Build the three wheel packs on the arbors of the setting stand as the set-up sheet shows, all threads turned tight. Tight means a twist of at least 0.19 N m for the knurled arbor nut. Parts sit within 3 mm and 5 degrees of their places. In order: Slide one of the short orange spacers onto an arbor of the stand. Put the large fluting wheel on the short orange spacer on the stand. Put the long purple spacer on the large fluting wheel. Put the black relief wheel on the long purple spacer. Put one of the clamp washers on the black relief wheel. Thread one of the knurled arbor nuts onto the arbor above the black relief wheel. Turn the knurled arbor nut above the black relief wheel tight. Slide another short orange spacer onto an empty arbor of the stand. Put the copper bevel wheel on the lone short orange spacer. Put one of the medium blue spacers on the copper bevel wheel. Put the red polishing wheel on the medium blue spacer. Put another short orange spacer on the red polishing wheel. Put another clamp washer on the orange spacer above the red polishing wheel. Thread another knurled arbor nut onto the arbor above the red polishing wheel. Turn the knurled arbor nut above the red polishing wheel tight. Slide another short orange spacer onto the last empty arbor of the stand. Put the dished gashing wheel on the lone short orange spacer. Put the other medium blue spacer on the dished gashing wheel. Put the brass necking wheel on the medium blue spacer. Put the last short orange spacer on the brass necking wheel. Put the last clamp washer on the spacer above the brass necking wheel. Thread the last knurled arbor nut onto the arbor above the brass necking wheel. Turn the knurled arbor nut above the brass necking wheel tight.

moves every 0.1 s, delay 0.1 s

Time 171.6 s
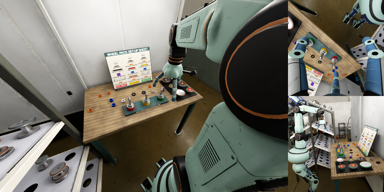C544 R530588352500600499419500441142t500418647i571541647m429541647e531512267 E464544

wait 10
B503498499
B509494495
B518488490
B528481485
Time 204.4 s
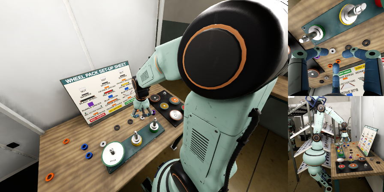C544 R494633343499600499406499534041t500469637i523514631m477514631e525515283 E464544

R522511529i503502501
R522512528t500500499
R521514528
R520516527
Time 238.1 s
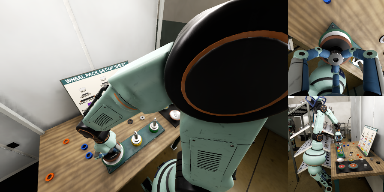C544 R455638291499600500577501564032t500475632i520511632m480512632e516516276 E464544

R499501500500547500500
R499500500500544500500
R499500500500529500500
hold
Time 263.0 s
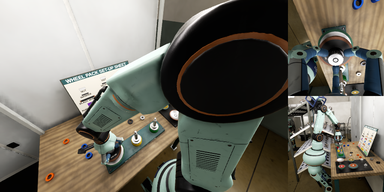C544 R455639291499600500494500600043t500470632i526514633m474515633e515516276 E464544

R500500500501447500500
R500500500501446500500
R500500500501445500500
R500500500500446499500
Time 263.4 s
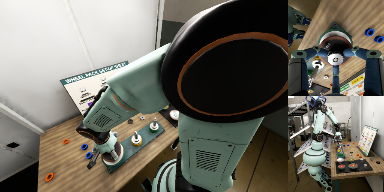C544 R455639292499600501423499563043t500470632i526514633m474515633e516516276 E464544

R500500500500447499500
R500500500501446500500
R500500500501445500500
R500500500501446500500
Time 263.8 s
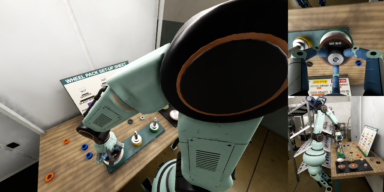C544 R455639291499600500401499486043t500470632i526514633m474515633e516516276 E464544

R500500500501446500500
R500500500501446500500
R500500500500446500500
R500500500501447499500
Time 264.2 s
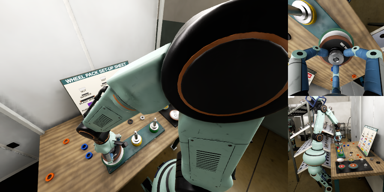C544 R455639291499600500444500417043t500470632i526514633m474515633e516516276 E464544

R500500500501446500500
R500500500501445500500
R501500500501446500500
R500500500501446500500
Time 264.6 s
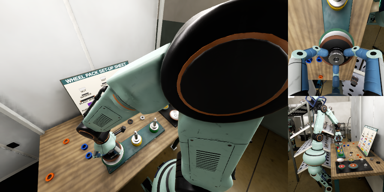C544 R455639292499600500522500403043t500470632i526514633m474515633e515516276 E464544

R500500500500446500500
R500500500500449500500
R500500500501468500500
hold
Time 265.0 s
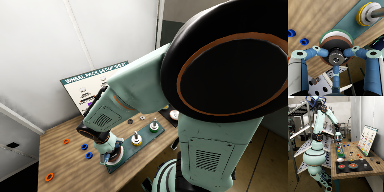C544 R455639291499600500586500449043t500470632i526514633m474515633e515516276 E464544

R500500500500499500500
hold
hold
Rt500506500i495498500m505498500
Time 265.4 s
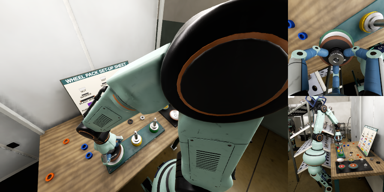C544 R455639291499600500590501457043t500470632i526514633m474515633e515516276 E464544

hold
Ri495498500m505498500
Rt500500501i499500500m500499500
Rt500505497i490494494m510494494
Rt500512493i481489487m519489487
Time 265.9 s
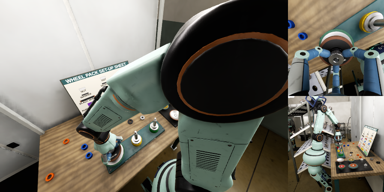C544 R455639291499600500590501457035t500475633i522513633m477513633e515516276 E464544

R500500500500503500500t500517488i476486480m525486480
R500499500500522500500t500516489i477487481m524487481
R500499500499542500500m523487482
R500499500499552500500
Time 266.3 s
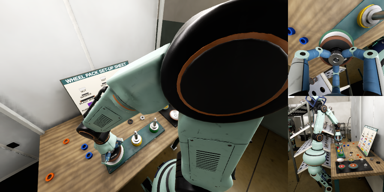C544 R455639291499600500578501437032t500477632i521512632m479512632e516516276 E464544

R500499500499553500500i476487482
R500499500499553500500t500516490
R500499500500552500500
R499499500500553500500
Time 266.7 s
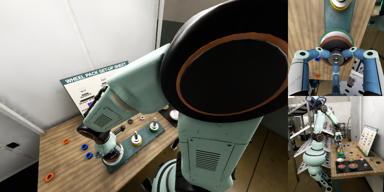C544 R455639292500600500509500400032t500477632i521512632m479512632e515516276 E464544

R499499500499553500500
R499499500499553501500
R499499500499553501500
R499499500499553501500
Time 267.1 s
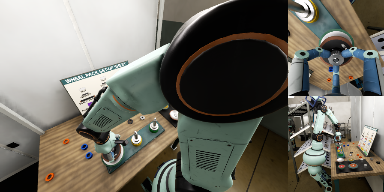C544 R455639291500600501434500425032t500477632i521512632m479512632e515516276 E464544

R499499500499552500500
R499499500499553500500
R499499500499553501500
R499499500499553501500
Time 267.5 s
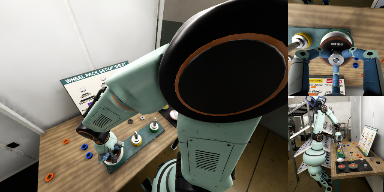C544 R455639291500600500400500495032t500477632i521512632m479512632e515516277 E464544

R499499501500553501500
R499499501500553501500
R499499501499552501500
R499499501499553501500
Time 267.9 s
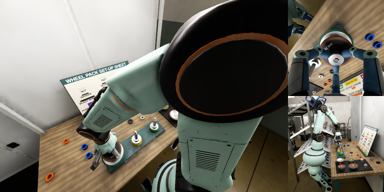C544 R455639291500600500427500568032t500477632i521512632m479512632e515516277 E464544

R499499501500553500500
R499499501500552500500
R499499501500553501500
R500499501500554501500
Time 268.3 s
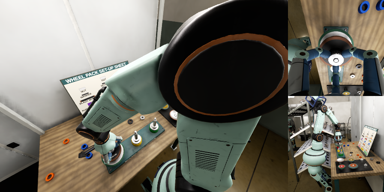C544 R455639291500600500498500600032t500476632i521511632m479512632e515516277 E464544

R500499501499552501500
R500499501499546500500
R499499501500541500500
R499499501500536500500i475489481
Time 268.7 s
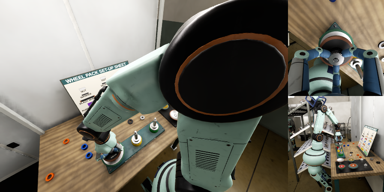C544 R455639291500600500567500574032t500476632i522510632m480513632e515516277 E464544

R499499501500531500500
R499500501500528500500
R500500501500525500500i473493480m519482482
R500500501500522500500
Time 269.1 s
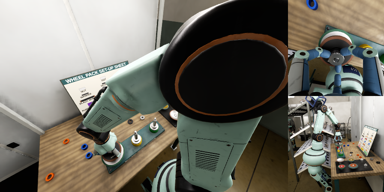C544 R455639291500600500592500538032t500477632i524506632m483517632e515516277 E464544

R500500501500519500500i470498480m517477482
R500499501500512500500m515475482
R500499501500505500500i470501481m515473482
Rt500516489i470503481m515472481
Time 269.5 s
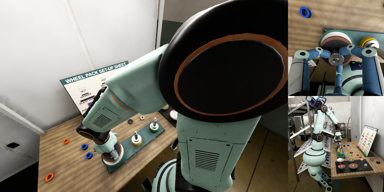C544 R455639291500600500598500519033t500477632i524503632m484520632e515516277 E464544

hold
Ri470504481m514470480
hold
Ri469506481m513469480
hold
Ri469507481m513468479
Ri469508481m513467479
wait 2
R501498499t500509495i482500490m512482489
R501497499t500500499i500499500m501500500
R500496499t500498500i502501500m498501500
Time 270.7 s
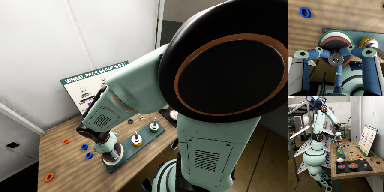C544 R455639291500600500598500519032t500476632i523504632m483519632e515516276 E464544

R500494499t500496500i504502500m496502500
R497485499500499501500t500492501i506507499m491502500
R491479498500496501500t500493500i505510500m492498500
R476485493500494500500t500496500i502508500m494496500
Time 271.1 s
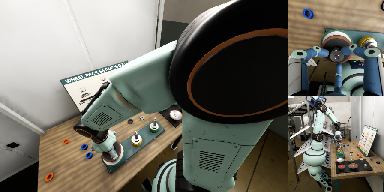C544 R454634291499600500598501519044t500470633i528508632m477521632e517515276 E464544

R460496489500491499500i499505501m497496500
R452508488500489499500t500501500
R451517487500489500500t500501500i499501500m499498500
R454521487500490501500i499501500
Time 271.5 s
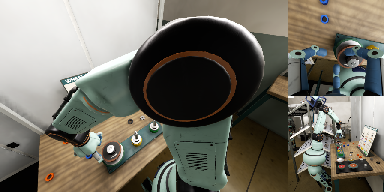C544 R437634287501600500594499533048t500468632i528515633m473517632e507518276 E464544

R455523488500489501500
R455523488500489501500
R454524488500489501500
R454524488500489501500
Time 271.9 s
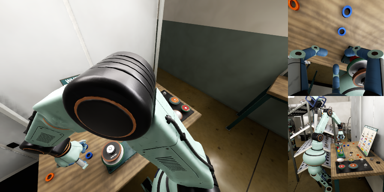C544 R416644281501600501588499548047t500468632i527516633m472516632e488528276 E464544

R455524488500489501500
R455523488500489501500
R454523488500490501500
R454524488500489501500
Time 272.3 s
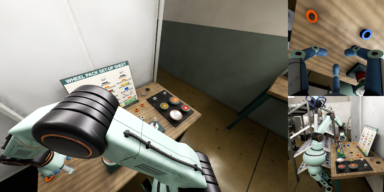C544 R396654276501600501579499562047t500468632i527516633m472516632e470542274 E464544

R455524489500489501500
R456524489499490501500
R460522489499491501500
R470520492500492502500
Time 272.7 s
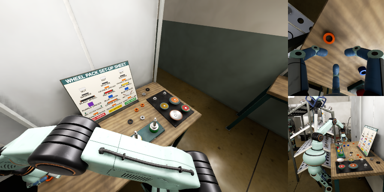C544 R377664270501600500568499573047t500468632i527516633m472516632e456562271 E464544

R481517496500495502500
R491509499500498501500
R497503500
hold
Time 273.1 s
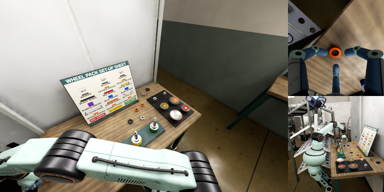C544 R369670268500600500563500578047t500468632i527516633m472516632e450575269 E464544

hold
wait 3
R500501501
hold
hold
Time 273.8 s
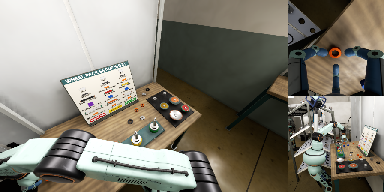C544 R369670269500600500563500578047t500468632i527516633m472516632e450575269 E464544

hold
R499507499t500504500i496497500m504498500
R499514498
R499513499i496497500m504498500
R499506500t500506500i495498500m504498500
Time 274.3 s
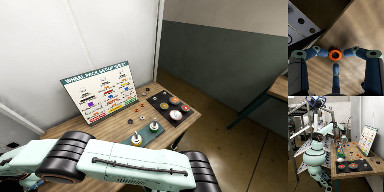C544 R369673268500600500563500577041t500471632i525514633m475514632e449577268 E464544

R500503500i495498500m504498500
Ri495498500m504497500
Rt500498500i499500500m500499500
Rt500500499i497498498m502498498
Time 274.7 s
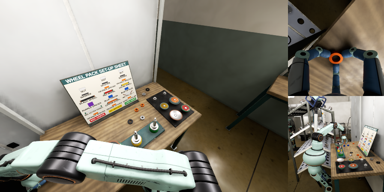C544 R369675268500600500563500577032t500476633i520512633m479513633e449578268 E464544

Rt500503498i495497496m505497497
Rt500504498i494496496m506497497
R500498500t500505498m507497497
R502487501
